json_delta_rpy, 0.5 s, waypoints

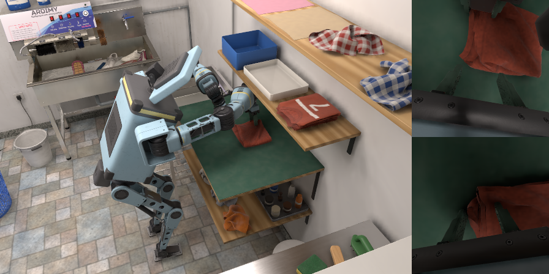R 649 -32 904, 11 -16 -98, -1 -99 16, 53. L 501 -38 958, 40 -18 -90, -7 -98 16, 66. Base. Camera -57 -1450 2092, 22 74 -64, 95 -32 -5

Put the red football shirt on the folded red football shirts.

{"right": {"position": {"x": 0.3, "y": -6.7, "z": -1.0}, "rotation": {"roll": -1.5, "pitch": 0.0, "yaw": 0.0}, "grip": 0.39}, "left": {"position": {"x": 0.3, "y": -0.1, "z": -0.1}}, "base": {"forward": 0.0, "left": -0.1, "turn_left": 0.0}}
